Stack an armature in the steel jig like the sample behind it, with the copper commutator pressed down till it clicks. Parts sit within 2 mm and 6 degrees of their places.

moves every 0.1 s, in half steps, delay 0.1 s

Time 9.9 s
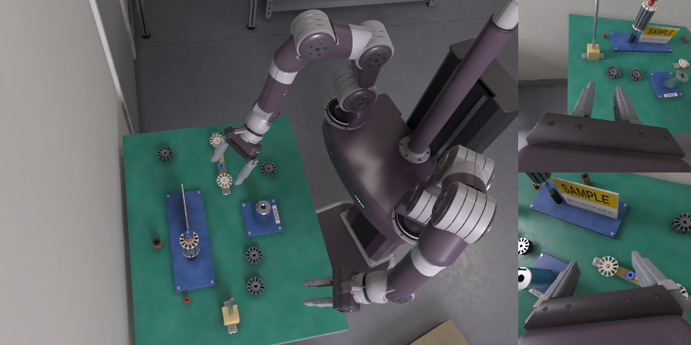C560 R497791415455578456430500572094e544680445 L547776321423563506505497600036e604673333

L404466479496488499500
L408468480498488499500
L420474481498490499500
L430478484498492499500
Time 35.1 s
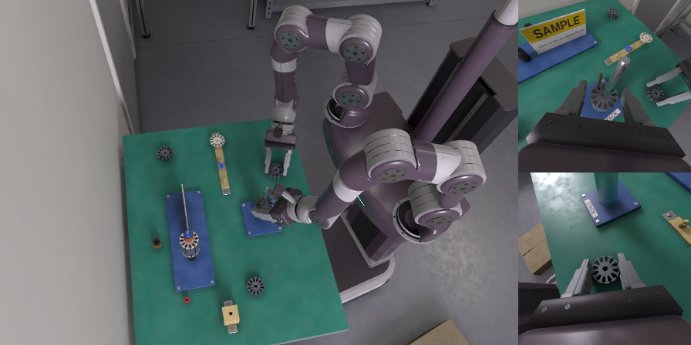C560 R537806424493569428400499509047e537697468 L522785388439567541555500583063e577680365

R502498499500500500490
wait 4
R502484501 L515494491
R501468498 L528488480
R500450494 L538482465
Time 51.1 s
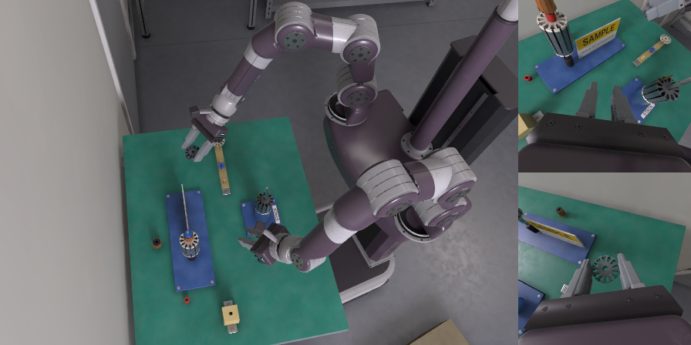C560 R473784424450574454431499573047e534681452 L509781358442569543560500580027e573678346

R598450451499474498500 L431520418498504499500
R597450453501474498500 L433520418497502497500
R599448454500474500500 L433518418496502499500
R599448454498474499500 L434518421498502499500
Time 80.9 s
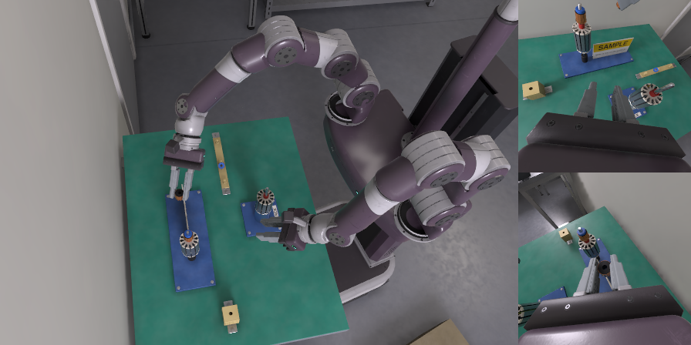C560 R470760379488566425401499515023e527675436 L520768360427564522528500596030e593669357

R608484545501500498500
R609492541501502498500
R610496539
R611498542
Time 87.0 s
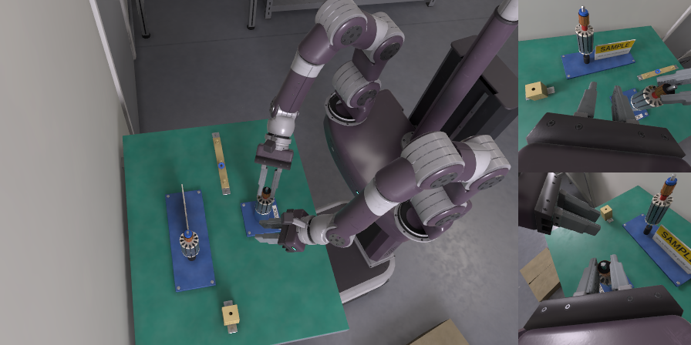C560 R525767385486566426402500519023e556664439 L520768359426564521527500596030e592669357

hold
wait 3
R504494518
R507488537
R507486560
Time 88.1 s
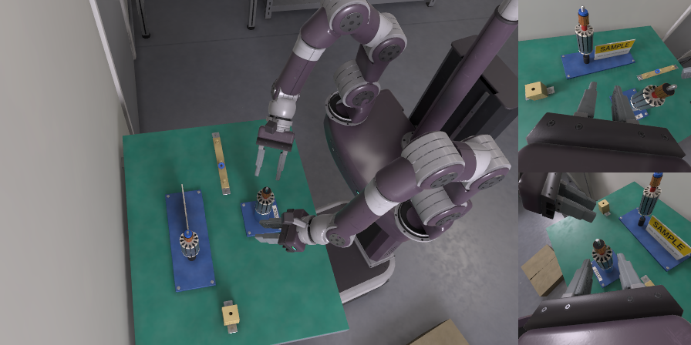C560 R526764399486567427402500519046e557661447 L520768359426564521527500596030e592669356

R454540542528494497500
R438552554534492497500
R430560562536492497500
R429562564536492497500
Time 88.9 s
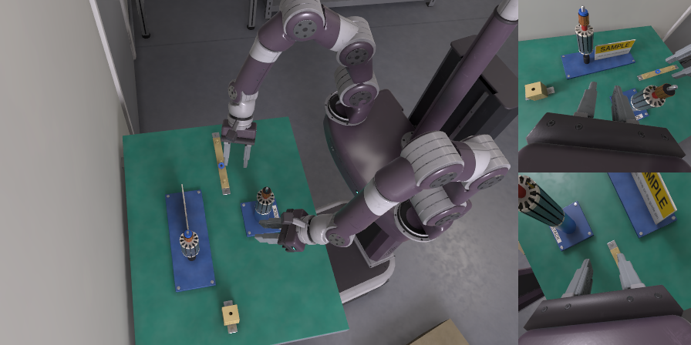C560 R504784419497591459400500506046e535668446 L520768359426564521527500596030e592669357

R475526524521496499500
R470536527516498500500
R468542527513498499500
R476534521508498500500
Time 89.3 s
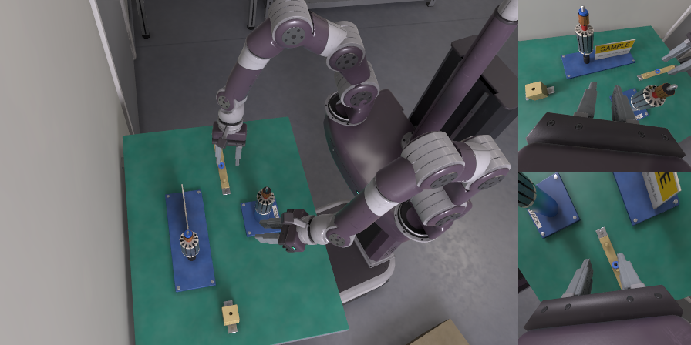C560 R498790424499596473400500503046e528672444 L520768359426564521527500596030e592669357

R489522511506498502500
R497510505
R499504502
hold
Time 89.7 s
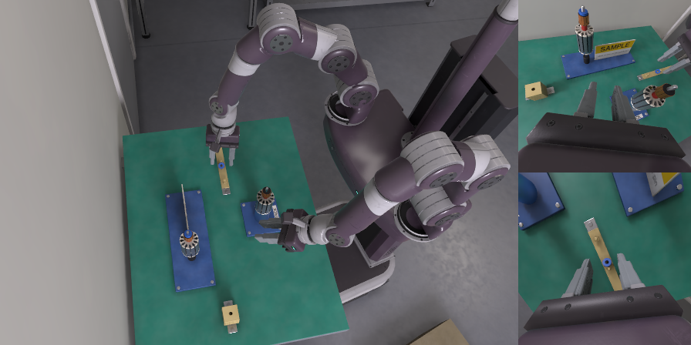C560 R494796427500597477400500501046e524677444 L520768359426564521527500596030e592669357

hold
hold
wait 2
R502510501500498500500
R502522501500494500500
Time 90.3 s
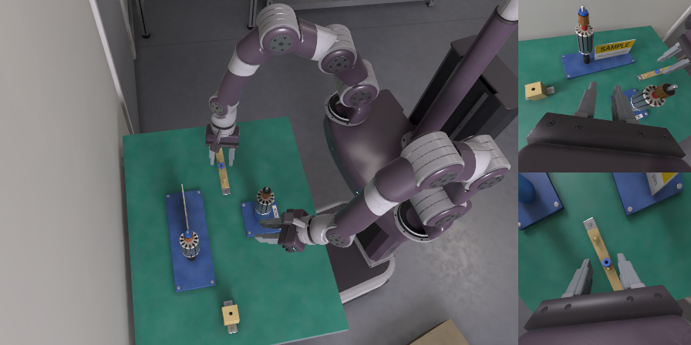C560 R494796427499597478400500501046e524677444 L520768359426564521527500596030e592669357

R499528502500492500500
R499528502502494501500
R502526499502496501500
R501518496
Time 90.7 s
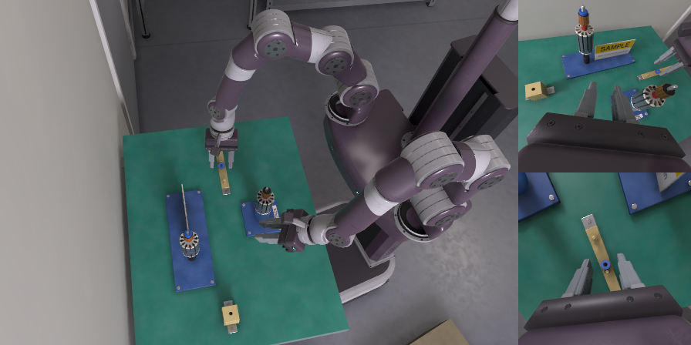C560 R494802427501598478400500497046e521682444 L520768359426564521527500596030e592669357

R502514499
R502510499
R501506498
R501502498
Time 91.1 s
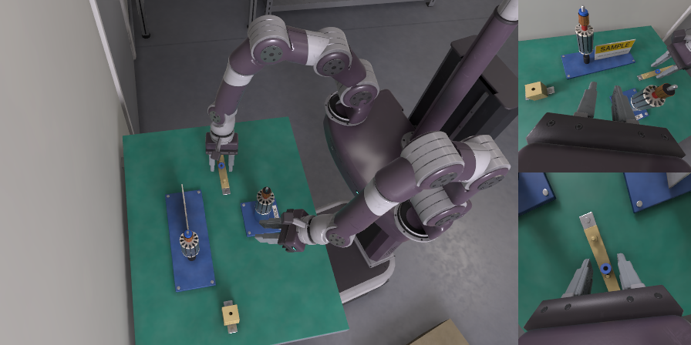C560 R494805427501598478400500496046e519685443 L520768359426564521527500596030e592669357

R502500501
R502500501
hold
hold
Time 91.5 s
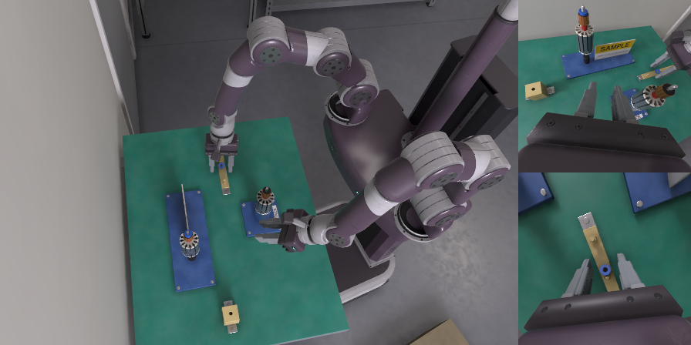C560 R494806427501598478400500496046e519685443 L520768359426564521527500596030e592669357

R502498501500500500460
R502498501500500500460
R502498501500500500462
hold
hold
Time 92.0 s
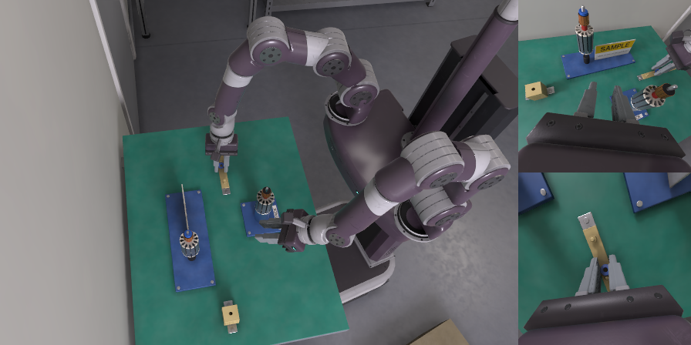C560 R494806427501598478400500496019e519685443 L520768359426564521527500596030e592669357

hold
R502482499
R505464497
R511448490
R519444484498500499500
R522450481492502500500
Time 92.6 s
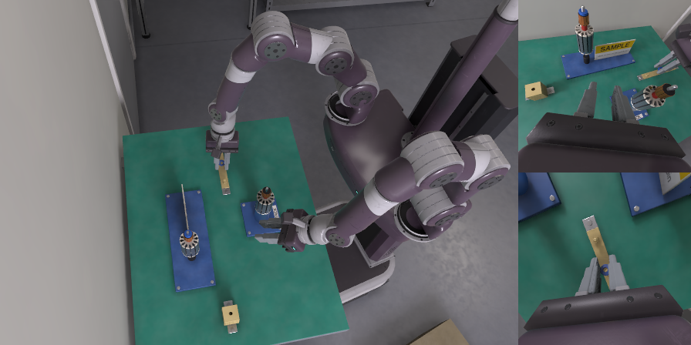C560 R494800426500598478400500496019e522680443 L520768359426564521527500596030e592669357

R523462477484506500500
R534452464477508500500
R551434449471510501500
R561420440468510502500
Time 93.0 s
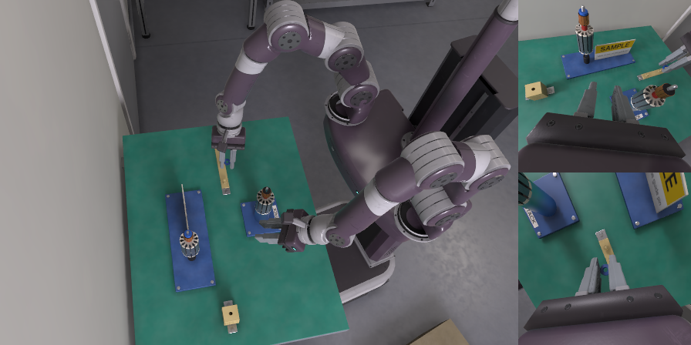C560 R499790420499595469400499500019e529673443 L520768359426564521527500596030e592669357

R564414436467510501500
R564414436467510501500
R561420440468510502500
R548434451471510501500
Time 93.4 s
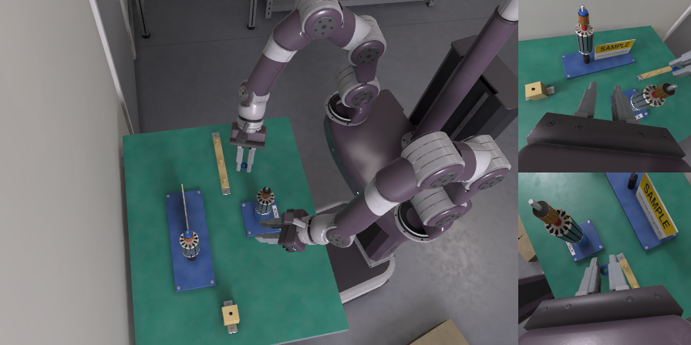C560 R512774408494586449400498509019e546662444 L520768359426564521527500596030e592669357

R536452464473508499500
R528464472477506500500
R524468473479506501500
R530466466485504500500
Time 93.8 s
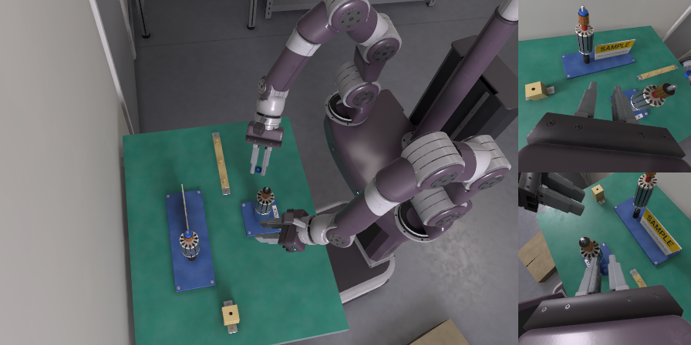C560 R520763399489575435401499515019e557658446 L520768359426564521527500596030e592669356

R534466457489504501500
R527474462492502500500
R517486475
R507494487
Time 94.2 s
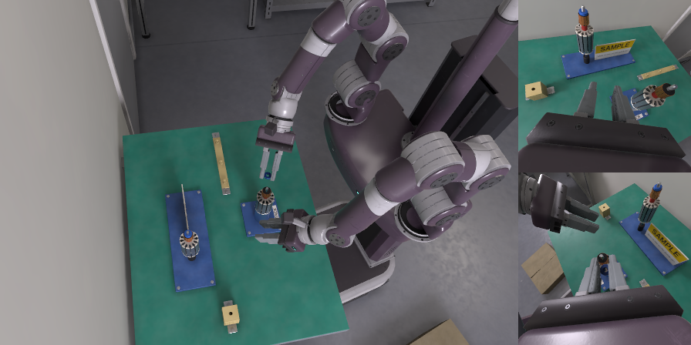C560 R526757392486570430402499519019e565656445 L520768359426564521527500596030e592669356

R504496493498500499500
hold
hold
hold
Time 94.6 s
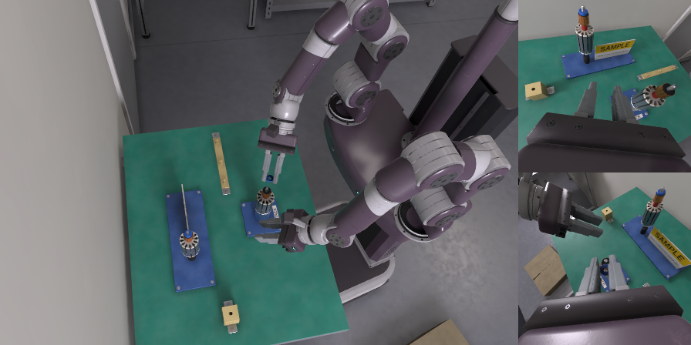C560 R526756390487569428402500519019e566656445 L520768359426564521527500596030e592669357

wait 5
R499504489504500501500
R495508478506500500500
R495508474507500498500
R495506480504500499500
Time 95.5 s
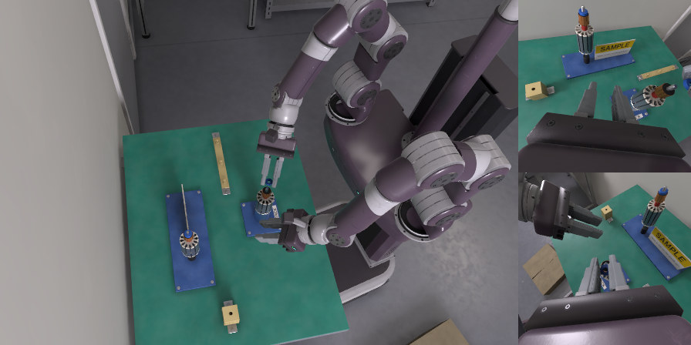C560 R526757387487571431402500519019e565657444 L520768359426564521527500596030e592669357

R499504489
R502502494502500501500
R502504499
R500506500
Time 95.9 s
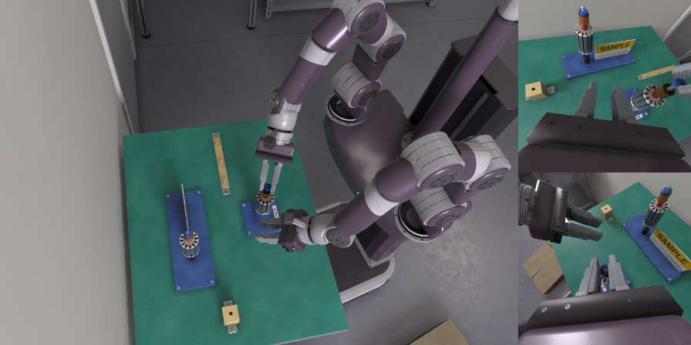C560 R525758384487573432402500519019e563657442 L520768359426564521527500596030e592669357

R500508500
R502508501
hold
hold
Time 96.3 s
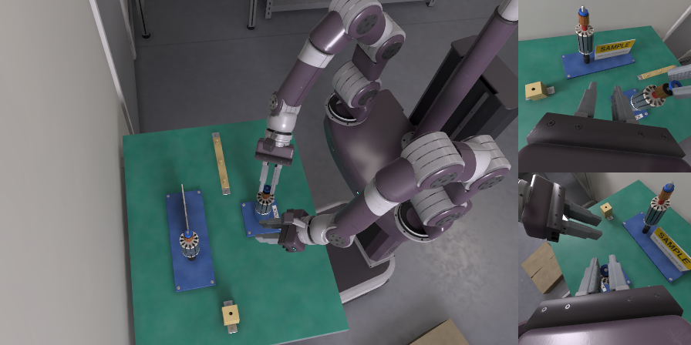C560 R525760384487573432402500519019e562658441 L520768359426564521527500596030e592669357

hold
hold
R502504501
R502508501
R502506501
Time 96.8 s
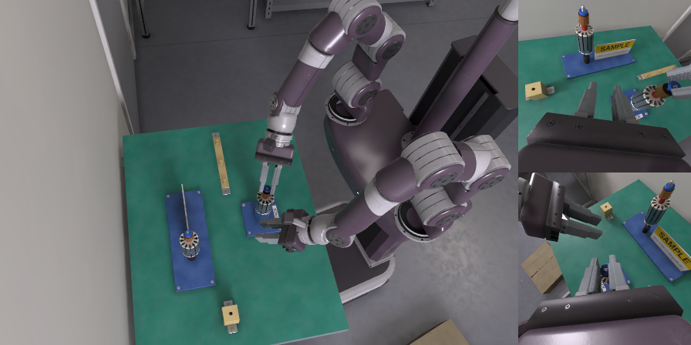C560 R525761384487573432402500519019e562658441 L520768359426564521527500596030e592669357

R501502502500500500516
hold
R502500501
hold
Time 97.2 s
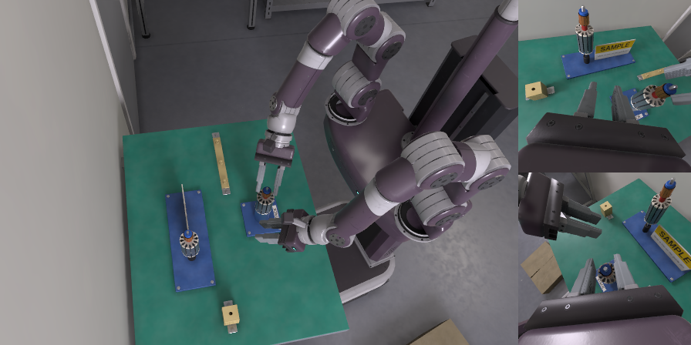C560 R525762385487573432402500519035e561659440 L520768359426564521527500596030e592669357

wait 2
R504494516
R506490533500500500535
R507480558
R507470576
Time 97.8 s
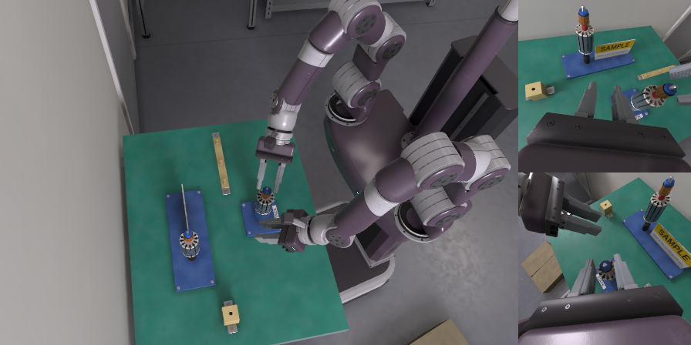C560 R526761388487573432402500519036e562658442 L520768359426564521527500596030e592669356

R492462585
R477458579
R475466555
R481478534
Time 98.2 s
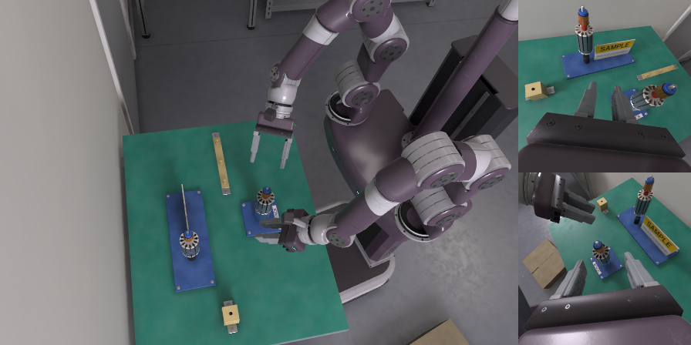C560 R524753403487572432402500519070e568653450 L520768359426564521527500596030e592669356

R490488516
hold
hold
hold
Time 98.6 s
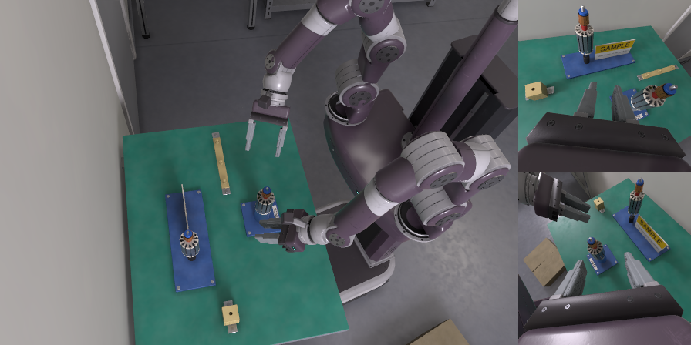C560 R521750408487572432402500519070e568652451 L520768359426564521527500596030e592669356

hold
hold
hold
hold
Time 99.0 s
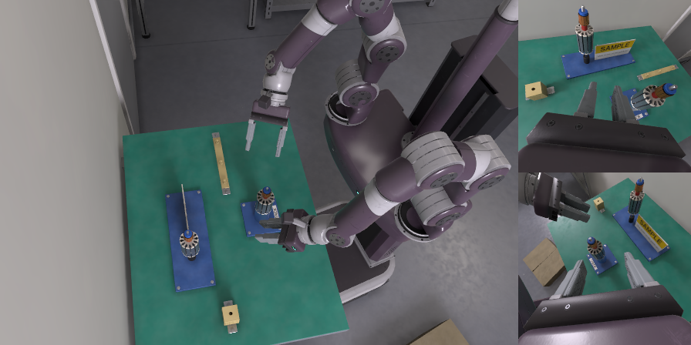C560 R521750408487572432402500519070e568652451 L520768359426564521527500596030e592669357

hold
hold
hold
hold
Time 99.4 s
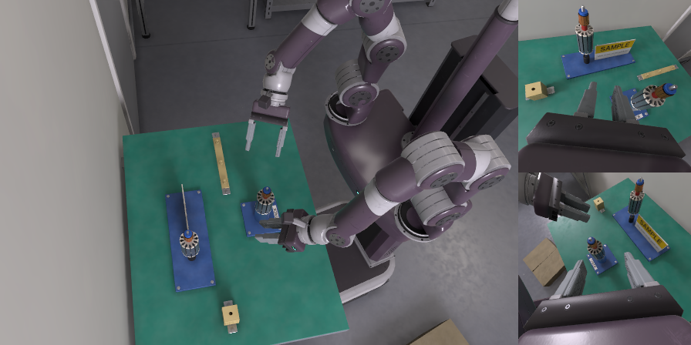C560 R521750408487572432402500519070e568652451 L520768359426564521527500596030e592669357

done
